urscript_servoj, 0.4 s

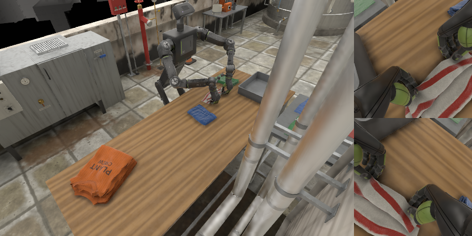R joints 46 20 -51 77 49 -84 36, 500 -83 24, -48 11 -87, 87 16 -47, 4, tips 18 41 122, 21 59 125, 4 60 125, -13 55 122, -28 57 109. L joints 75 27 -100 79 78 -58 53, 495 74 27, -48 -12 -87, -88 15 46, 1, tips 17 -43 122, 22 -60 125, 4 -58 125, -12 -55 122, -28 -57 110. Torso joints 461. Base. Camera 1288 -1254 1113, -54 49 -68, 70 71 -4
servoj([0.8084, 0.3486, -0.8879, 1.3504, 0.8492, -1.4676, 0.6231]) # right
rq_move(245) # right
set_thumb([0.018, 0.041, 0.122]) # right
set_index([0.021, 0.059, 0.125]) # right
set_middle([0.004, 0.060, 0.125]) # right
set_ring([-0.013, 0.055, 0.122]) # right
set_little([-0.028, 0.057, 0.109]) # right
servoj([1.3069, 0.4652, -1.7376, 1.3831, 1.3623, -1.0131, 0.9181]) # left
rq_move(253) # left
set_thumb([0.017, -0.043, 0.122]) # left
set_index([0.022, -0.060, 0.125]) # left
set_middle([0.004, -0.058, 0.125]) # left
set_ring([-0.012, -0.055, 0.122]) # left
set_little([-0.028, -0.057, 0.110]) # left
set_torso([0.461])
set_base([0.000, 0.000, 0.0000])

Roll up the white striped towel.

servoj([0.7734, 0.4069, -0.9147, 1.4921, 0.7721, -1.4075, 0.6969]) # right
rq_move(255) # right
set_thumb([0.019, 0.064, 0.111]) # right
set_index([0.020, 0.043, 0.119]) # right
set_middle([0.005, 0.051, 0.121]) # right
set_ring([-0.013, 0.054, 0.122]) # right
set_little([-0.028, 0.056, 0.109]) # right
servoj([1.3344, 0.5158, -1.7861, 1.5251, 1.1940, -0.9459, 1.0775]) # left
rq_move(255) # left
set_thumb([0.019, -0.064, 0.111]) # left
set_index([0.020, -0.042, 0.119]) # left
set_middle([0.004, -0.050, 0.122]) # left
set_ring([-0.012, -0.054, 0.122]) # left
set_little([-0.028, -0.055, 0.110]) # left
set_torso([0.462])
